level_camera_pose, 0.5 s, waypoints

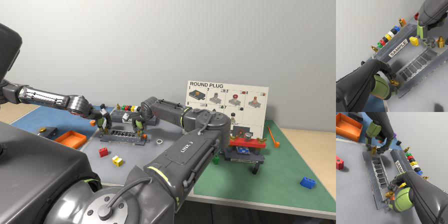R -136 518 641, 0 100 -1, -58 1 81, 23, tips 15 27 124, 24 66 125, 6 66 125, -10 40 66, -21 39 60. L -312 518 661, 1 100 1, -26 1 -97, 23, tips 15 -28 125, 23 -66 125, 6 -66 125, -10 -41 66, -21 -39 60. Base. Camera 1463, 1 52 85, 100 -2 0
R466629410500600499442501581023t500500500i500500500m500500500r500500500l500500500 L422629415501600501474501403023t500500500i500500500m500500500r500500500l500500500 B500500500

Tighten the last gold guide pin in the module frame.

R466629410500600500402500517024l501500500 L422629416501600501549500413023t501500499i500499500r500500499
